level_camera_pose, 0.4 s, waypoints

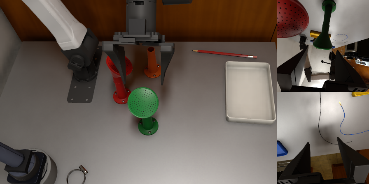R 58 550 -105, 3 100 -1, 10 1 99, 75. L -43 515 371, -8 64 -76, 99 -1 -11, 75. Camera 675, -9 83 55, 99 10 0
R514637224503600499510501599075 L489629343492564424599499489075

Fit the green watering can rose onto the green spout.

L489625346491564424599500489075
